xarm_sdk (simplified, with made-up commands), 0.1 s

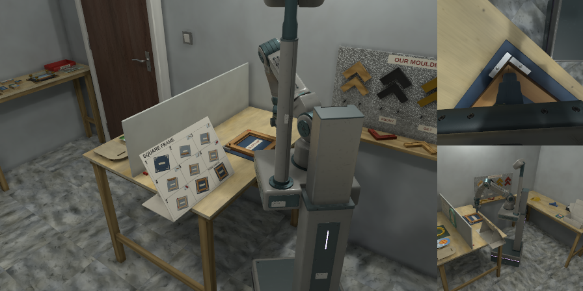R 537 42 38, 0 0 -100, -100 -8 0, 0. Base. Camera -1151 389 972, 87 -1 -50, -4 -100 -4
arm.set_servo_cartesian([537.4, 42.2, 37.9, -179.8, 0.0, -85.5])
arm.set_gripper_position(0)
base.move(0.0, 0.0, 0.0)

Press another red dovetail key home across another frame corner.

arm.set_servo_cartesian([536.5, 42.6, 21.8, -180.1, -0.1, -85.5])
base.move(0.1, 0.0, 0.0)
